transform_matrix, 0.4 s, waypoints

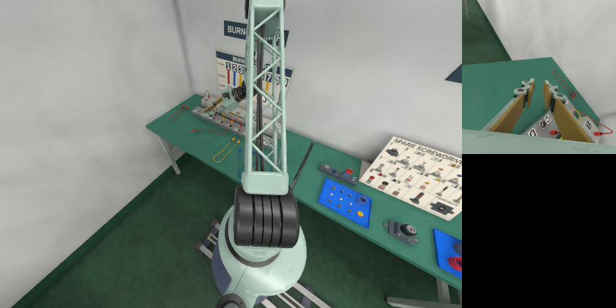R 682 -517 984, 71 43 -56, 68 -62 39, 26. Base. Camera 23 147 1648, 36 -52 -78, -82 -57 0
matrix: 0.180 0.678 0.713 0.682 0.658 -0.622 0.425 -0.517 0.731 0.392 -0.558 0.984; gripper: 0.026
base: 0.000 0.000 0.000

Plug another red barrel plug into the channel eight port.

matrix: 0.378 0.558 0.739 0.763 0.274 -0.830 0.487 -0.461 0.884 0.019 -0.467 0.926
